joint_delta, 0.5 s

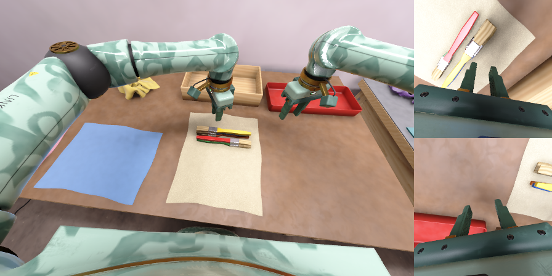R joints 99 48 -92 97 121 -105 63, 527 -256 98, -1 -1 -100, -34 94 0, 45. L joints 97 7 -94 76 120 -103 34, 527 -9 79, -1 1 -100, 92 38 0, 25. Torso joints 259. Base. Camera 169 4 480, 54 3 -84, 6 -100 0

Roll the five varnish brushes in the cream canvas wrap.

R500499500499501500500500 L513516477476507527646500 B500500500
